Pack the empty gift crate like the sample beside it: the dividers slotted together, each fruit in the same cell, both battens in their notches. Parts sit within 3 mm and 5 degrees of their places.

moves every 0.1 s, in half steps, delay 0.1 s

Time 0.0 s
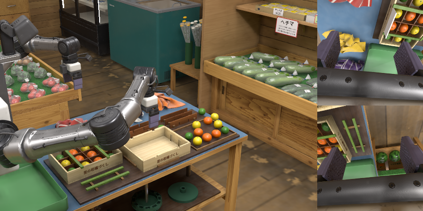C525 R489676592500600500559500419094e465642515 L405672674500600500559500420094e334638713

hold
R500498500 L500498500
R500492500e500492500 L500492500e500492500
R500482500e500482500 L500484500e500482500
R500474500e500474500 L500474500e500474500
R500468500e500468500 L500468500e500468500
R500462500e500462500 L500460500e500462500
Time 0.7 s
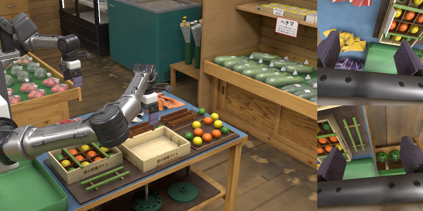C525 R489672592500600500559500419094e465638515 L405669674500600500559500420094e334635713

R500454500e499458502 L500454500e500458500
R500450500e499456502 L500450500e501456498
R500456500e499458502 L500456500e500458500
R500458500e500460500 L500458500e500458500
R500460500e500460500 L500460500e500460500
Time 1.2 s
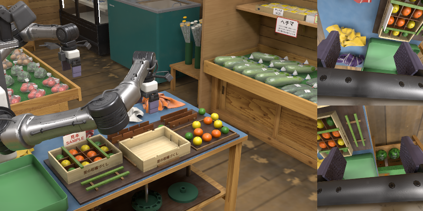C525 R489660592500600500559500419094e465627515 L405657674500600500559500420094e334624713

R502462501e500460500 L500462500e500460500
R500462500e500460500 L500462500e500460500
R500462500e500460500 L500462500e500460500
R500458500e500460500 L500458500e500460500
R500460500e500460500 L500460500e500460500
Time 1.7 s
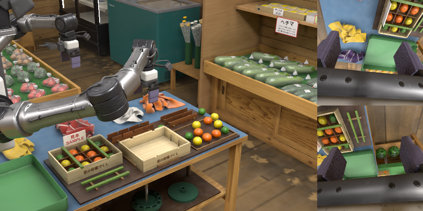C525 R489650592500600500559500419094e465616515 L405646674500600500559500420094e334613713

R500462500e500460500 L500462500e500460500
R500462500e500462500 L500462500e500462500
R500462500e500462500 L500462500e500462500
R500462500e500462500 L500462500e500462500
R500462500e500462500 L500462500e500462500
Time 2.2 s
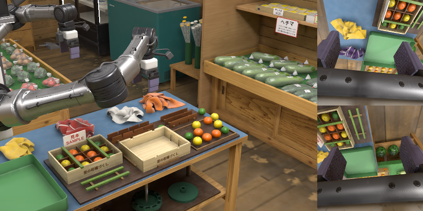C525 R489639592500600500559500419094e465605515 L405635674500600500559500420094e334602713

R500462500e500462500 L500462500e500462500
R500462500e500462500 L500462500e500462500
R500462500e500462500 L500462500e500462500
R500464500e500462500 L500464500e500464500
R500464500e500464500 L500464500e500464500
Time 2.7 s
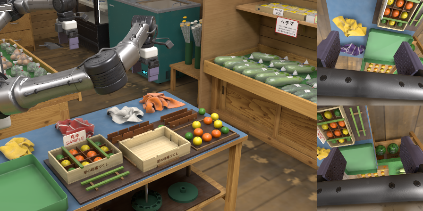C525 R489628592500600500559500419094e465595515 L405625674500600500559500420094e334592713

R500464500e500464500 L500464500e500464500
R500462500e500464500 L500462500e500462500
R500460500e500462500 L500460500e500462500
R500462500e500462500 L500462500e500462500
R500464500e500462500 L500464500e500462500
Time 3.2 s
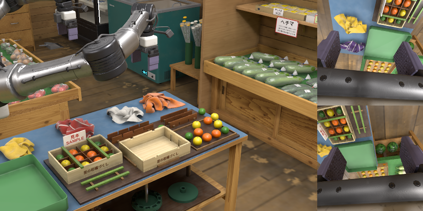C525 R489619592500600500559500420094e465585515 L405616674500600500559500420094e334582713

R500462500e500462500 L500462500e500462500
R500462500e500462500 L500462500e500462500
R500464500e500462500 L500464500e500462500
R500464500e500462500 L500464500e500462500
R500464500e500464500 L500464500e500464500
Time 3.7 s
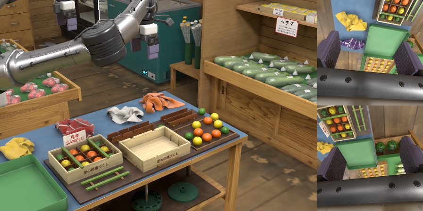C525 R489608592500600500559500419094e465574515 L405604674500600500559500420094e334571713

R500470500e501466498 L500470500e501468503
R500478500e503470499 L500478500e501472503
R500486500e501482498 L500486500e499480502
hold
hold
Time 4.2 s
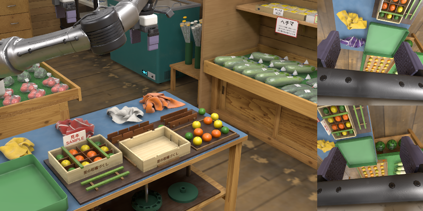C525 R489601592500600500559500419094e465566515 L405597674500600500559500420094e334563714

hold
B503500495
B509500487
B516500477
B523500468
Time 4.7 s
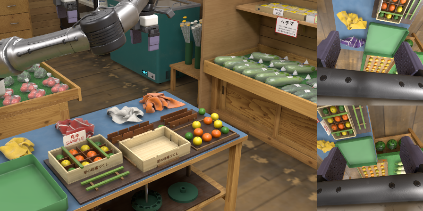C525 R491601590500600500558500418094e465566514 L407597673500600500558500419094e338563714

B529501459
B535502452
B541504444
B547506438
B552509432
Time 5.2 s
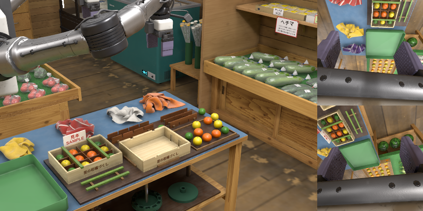C525 R504601575500600500544500410094e467566504 L436597671500600500544500410094e373563722

B555512427
B557516423
B559521420
B559524419
B558528419
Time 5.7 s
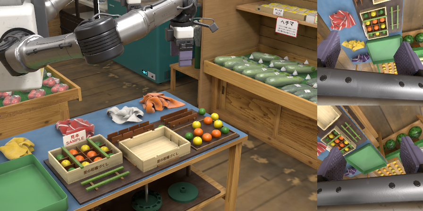C525 R520601551500600500518500402094e465566493 L481597662500600500518500402094e435563729

B555531420
B552533422
B547535425
B542536428
B537534433
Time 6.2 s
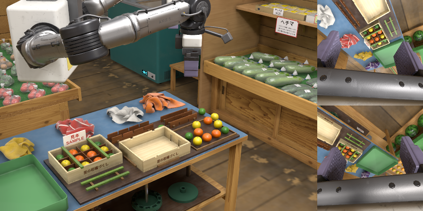C525 R526601530500600500488500401094e455566491 L521597648500600500488500401094e497563725

B532532439
B526530445
B520527453
B516522461
B512517470
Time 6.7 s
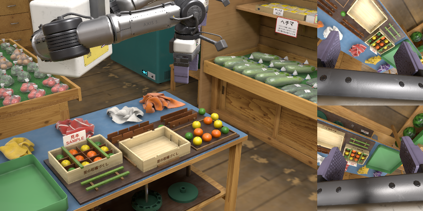C525 R521601519500600500466500406094e443566496 L542597635500600500466500406094e536563716

B508512479
B504507489
hold
hold
hold
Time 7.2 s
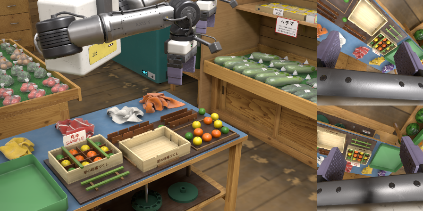C525 R518601517500600500460500409094e439566499 L547597631500600500460500409094e546563712

hold
hold
L495516504500504500460
L489534508500508500460
L482560513500512500460
